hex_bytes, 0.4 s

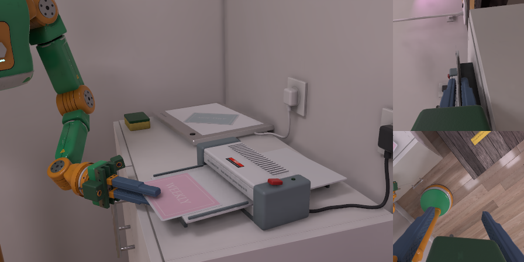R -326 18 362, 0 100 0, -49 0 -87, 80. L -90 320 608, 87 0 -50, 1 100 1, 9. Camera 354, -1 31 95, 100 4 0

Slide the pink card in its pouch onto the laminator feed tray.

8008008008008008000008128177F7800800800BF6
